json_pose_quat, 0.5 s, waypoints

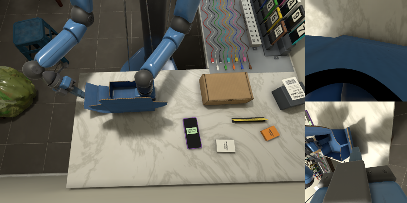R 538 -216 90, 6 60 -80, 22 -79 -57, 0. L 496 92 17, 17 4 -98, 26 -97 0, 0. Base. Camera 741 185 857, -30 -7 -95, -21 98 -1
{"right": {"position": [0.538, -0.216, 0.090], "rotation": [0.309, -0.944, -0.095, -0.061], "gripper": 0.000}, "left": {"position": [0.496, 0.092, 0.017], "rotation": [0.011, -0.987, -0.131, -0.087], "gripper": 0.000}, "base": [0.000, 0.000, 0.000]}

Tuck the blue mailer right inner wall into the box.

{"right": {"position": [0.518, -0.135, 0.130], "rotation": [0.308, -0.945, -0.100, -0.046]}, "left": {"position": [0.496, 0.092, 0.004], "rotation": [0.010, -0.987, -0.132, -0.088], "gripper": 0.003}}
